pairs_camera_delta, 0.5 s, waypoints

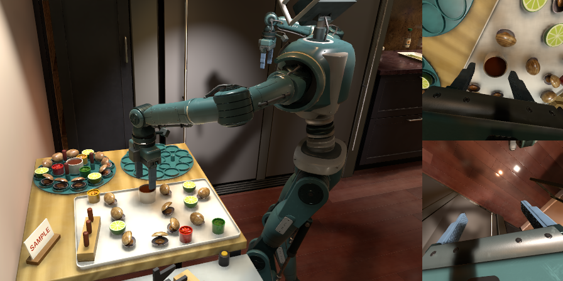R 269 -378 1810, -4 90 42, -41 37 -83, 110. L -200 120 1132, -4 91 42, 62 35 -70, 69. Base. Camera 671, 4 -90 -42

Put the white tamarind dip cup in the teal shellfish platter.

R: position x=+0 y=+0 z=-1 rotation rx=+0.1 ry=+0.0 rz=+0.0 | L: position x=+2 y=+39 z=+13 rotation rx=+0.2 ry=+0.4 rz=-0.1 | base forward=+0 left=+0 turn_left=+0.0
